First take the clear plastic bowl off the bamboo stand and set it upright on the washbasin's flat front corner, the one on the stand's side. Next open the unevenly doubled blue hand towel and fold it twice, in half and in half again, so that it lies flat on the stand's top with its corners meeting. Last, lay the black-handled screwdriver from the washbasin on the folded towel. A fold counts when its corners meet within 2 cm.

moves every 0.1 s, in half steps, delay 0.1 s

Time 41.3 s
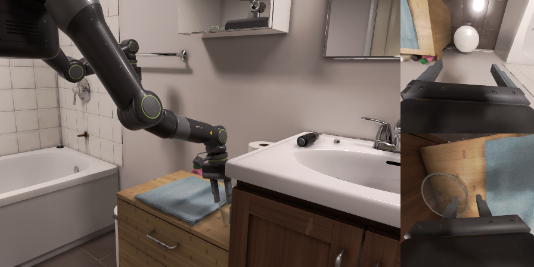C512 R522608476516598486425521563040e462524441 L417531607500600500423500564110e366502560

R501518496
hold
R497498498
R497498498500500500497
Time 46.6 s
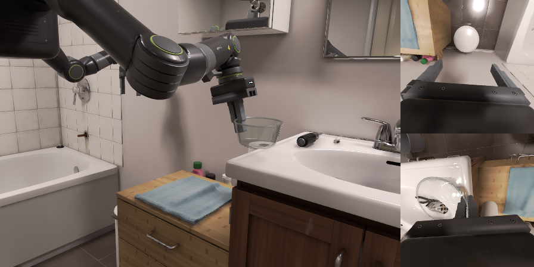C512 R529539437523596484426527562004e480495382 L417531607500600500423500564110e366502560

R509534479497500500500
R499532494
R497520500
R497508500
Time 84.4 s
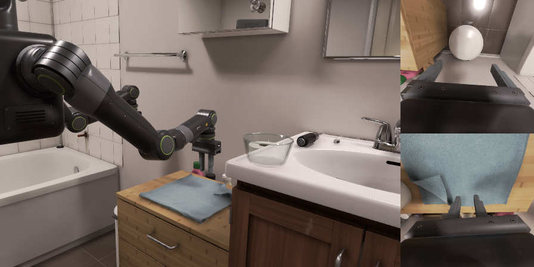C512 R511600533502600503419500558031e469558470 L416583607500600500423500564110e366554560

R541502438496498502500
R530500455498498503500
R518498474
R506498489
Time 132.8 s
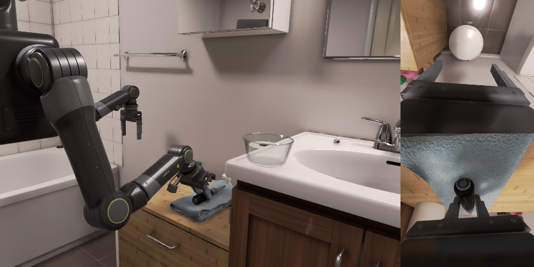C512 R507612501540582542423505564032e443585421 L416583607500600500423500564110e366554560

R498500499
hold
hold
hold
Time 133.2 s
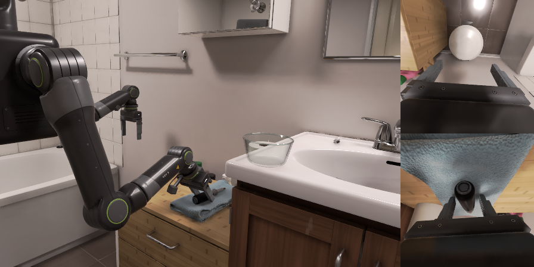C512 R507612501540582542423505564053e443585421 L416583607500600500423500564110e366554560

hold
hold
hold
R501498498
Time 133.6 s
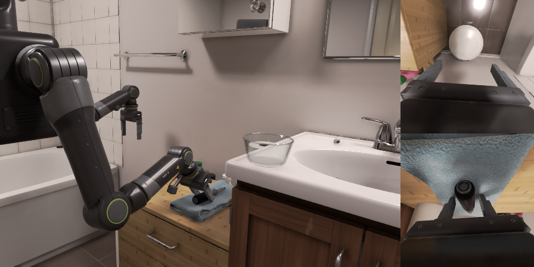C512 R507612501540582542423505564053e443585421 L416583607500600500423500564110e366554560

hold
R500498500
hold
hold
R493486492
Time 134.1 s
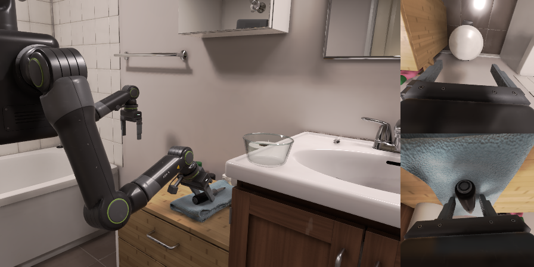C512 R507612501540582542423505564053e444585421 L416583607500600500423500564110e366554560

R485470483
R476450476
R472434471
R472422471
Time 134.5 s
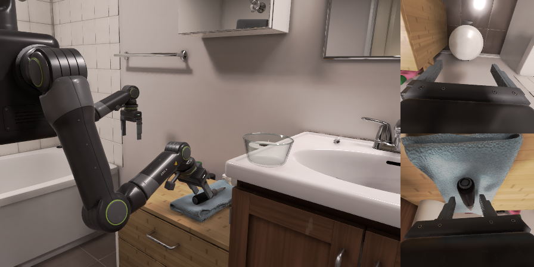C512 R503604497540582542423505564053e444585416 L416583607500600500423500564110e366554560

R475418470
R475420473
R478428476
R484444482
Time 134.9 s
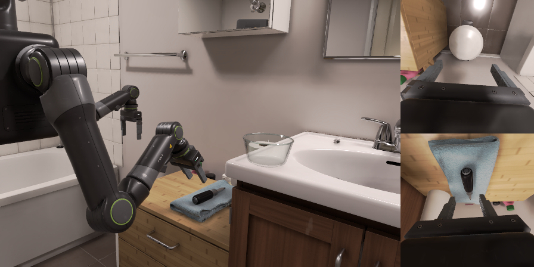C512 R498587491540582542423505564053e451582412 L416583607500600500423500564110e366554560

R489460489
R494480495
R497494498
R498498499
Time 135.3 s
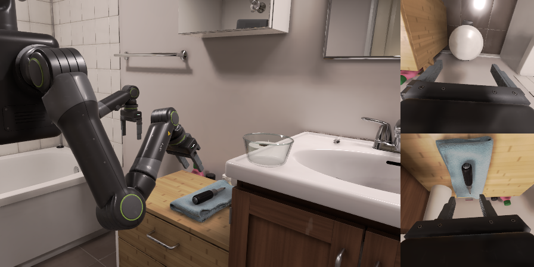C512 R496580489540582542423505564053e454580412 L416583607500600500423500564110e366554560

hold
hold
hold
hold
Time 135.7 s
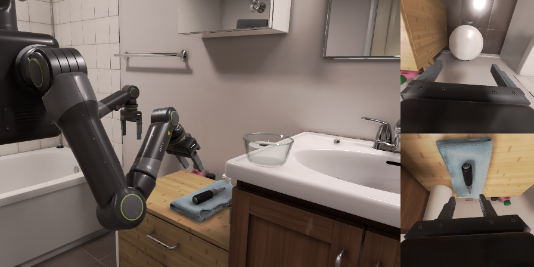C512 R496580489540582542423505564053e454580412 L417583607500600500423500564110e366554560

hold
hold
hold
hold
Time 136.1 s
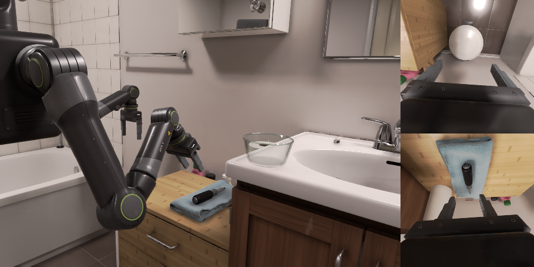C512 R496580489540582542423505564053e454580412 L416583607500600500423500564110e366554560

done
